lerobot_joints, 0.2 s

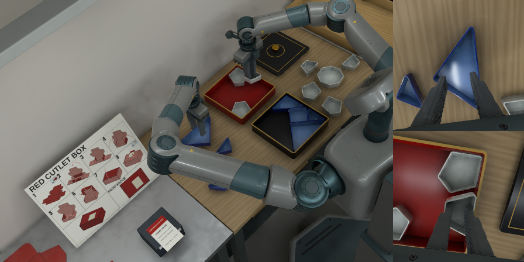R joints 102 12 -105 71 -75 82 45, 707 -38 959, 0 0 -100, 20 -98 0, 22. L joints 111 43 -117 98 -76 76 -32, 630 286 949, 0 0 -100, 99 16 0, 42. Torso joints 664. Base. Camera -387 722 2419, 55 -23 -80, -56 -81 -15
{"right_j1.pos": 101.7, "right_j2.pos": 12.3, "right_j3.pos": -104.8, "right_j4.pos": 71.1, "right_j5.pos": -75.4, "right_j6.pos": 82.3, "right_j7.pos": 44.6, "right_grip.pos": 17, "left_j1.pos": 111.0, "left_j2.pos": 43.3, "left_j3.pos": -117.1, "left_j4.pos": 97.6, "left_j5.pos": -76.3, "left_j6.pos": 76.1, "left_j7.pos": -31.8, "left_grip.pos": 33, "t1.pos": 663.8, "forward.pos": 0.0, "left.pos": 0.0, "turn_left.pos": 0.0}

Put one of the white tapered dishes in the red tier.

{"right_j1.pos": 101.7, "right_j2.pos": 12.5, "right_j3.pos": -104.8, "right_j4.pos": 71.1, "right_j5.pos": -75.4, "right_j6.pos": 82.3, "right_j7.pos": 45.1, "right_grip.pos": 20, "left_j1.pos": 111.1, "left_j2.pos": 43.2, "left_j3.pos": -117.1, "left_j4.pos": 97.7, "left_j5.pos": -76.3, "left_j6.pos": 76.1, "left_j7.pos": -31.6, "left_grip.pos": 33, "t1.pos": 663.8, "forward.pos": 0.0, "left.pos": 0.0, "turn_left.pos": 0.0}
